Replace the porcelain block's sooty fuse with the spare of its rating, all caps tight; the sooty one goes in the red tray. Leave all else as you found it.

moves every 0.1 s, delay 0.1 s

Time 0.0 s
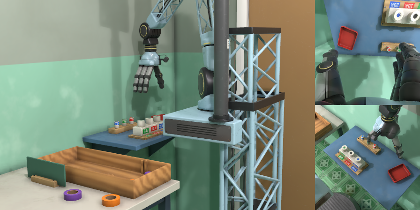C509 R491563776500600500442500418152t500408676i530590678m500590678r470590678e550427703

hold
B495500500
B482500500
B467500500
B458500500
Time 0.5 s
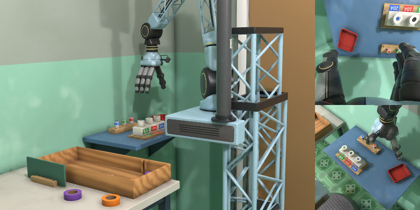C509 R495563773501600499442500418152t500408676i530590678m500590678r470590678e552427701

B459500500
B470500500
B486500500
hold
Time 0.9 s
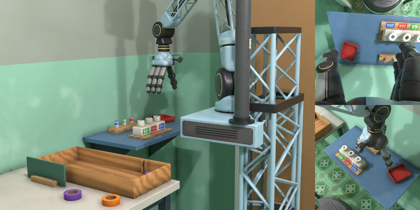C509 R508563764500600500442500418152t500408676i530590678m500590678r470590678e566427691

hold
hold
hold
hold
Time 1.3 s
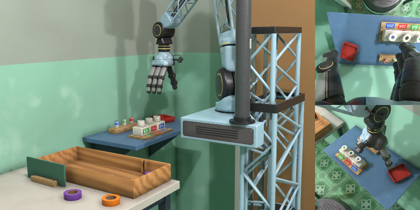C509 R507563764500600500442500418152t500408676i530590678m500590678r470590678e566427691

hold
Ri500506497r500506497
Ri500517492r500517492
Ri500522488r500522488
Ri500522487r500522487
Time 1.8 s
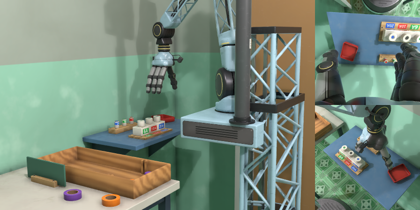C509 R507563764500600500442500418152t500408676i530597675m500590678r470597675e566427691

Ri500517488r500517488
Ri500512490r500512490
hold
Ri500505496r500505496
R500500499t500502500m500499500
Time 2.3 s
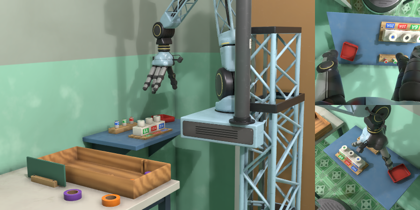C509 R507563764500600500442500418152t500407676i530620661m500590678r470620661e566427691

R497501494t500505500m500495500
R494502487t500508500m500492500
R491504481500501500500t500510500m500490500
R490505478500505500500t500510499m500490499
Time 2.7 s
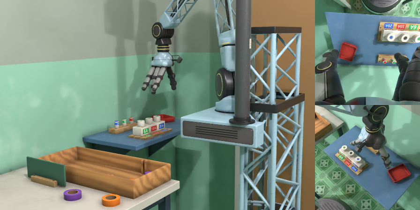C509 R506563761500600500442500419149t500413676i530623659m500585679r470623659e566427690

R492504481500518500500t500509499m500490499
R494502485500531501500t500507500m500490500
R495502488499538501500t500506500m500490500
R495502489499540501500t500507500m500489500
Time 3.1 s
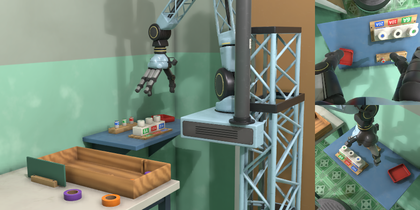C509 R502565753500600500423500436124t500424676i530623659m500571678r470623659e565426686

R495502490499539501500t500507500m500489500
R496502489499538501500t500508500m500489500
R496502490500538500500t500508500m500489500
R495502490500538500500t500509500m500489500
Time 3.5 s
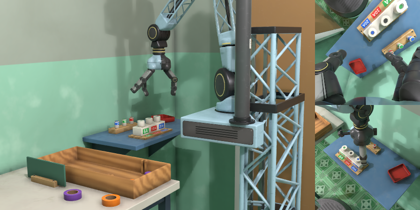C509 R500566749499600500400499491103t500431676i530623659m500558678r470623659e564426684

R495501490500537501500t500509499m500489500
R496501490500537501500t500509499m500489500
R496502490500537501500t500509500m500488500
R495503489500537501500t500509500m500489500
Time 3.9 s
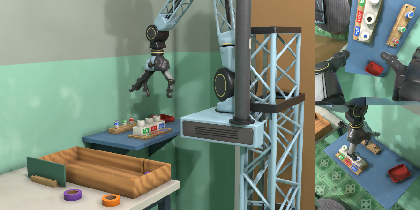C509 R498567745498600501412498547080t500441676i530623659m500544678r470623659e564425681

R495502490500536500500t500510500m500495500
R496501491500536500500t500511500m500496500
R496502491500536501500t500511500
R496502490501536501500t500512500
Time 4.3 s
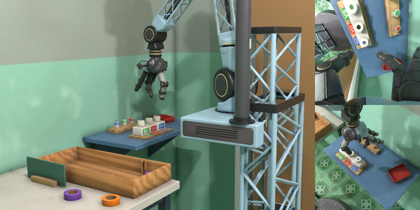C509 R496568740499600502450498587060t500452676i530623659m500535678r470623659e563425679

R495502490501536500500t500504499i500501499m500491498r500501499
R495503490500535500500t500501500i500502498m500499500r500502498
R495504491500535500500t500502500m500502500
R496503491500535500500t500503500i500502498m500499500r500502498
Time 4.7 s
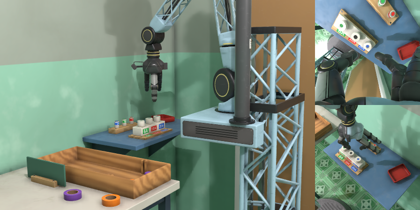C509 R494569736500600504502496600046t500460675i530622659m500530677r470622659e563425678

R496503491500535500500t500510498i500499501m500486496r500499501
R496504491500536500500t500502500i500503497m500502500r500503497
R495505492500536500500t500501501
R495506492500536500500m500509502
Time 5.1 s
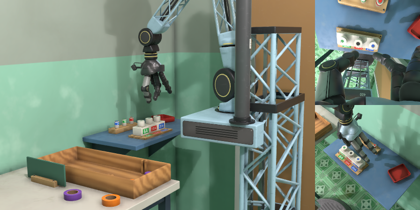C509 R492570732502600503554496584035t500466675i530621660m500525676r470621660e561425679

R496506492500536500500i500504496r500504496
R497507492500537500500
R497507493500537500500e495502508
R496508494500537499500i500503497r500503497
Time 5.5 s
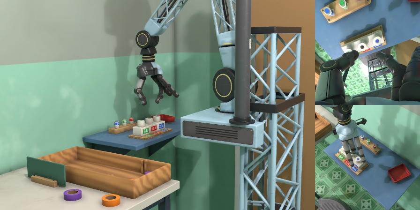C509 R490573729504600502590496543045t500465676i530622660m500533678r470622660e559426680

R497509495500539499500
R497509495500536500500
R499506497500523500500
R500503500500510500500i500503497r500503497
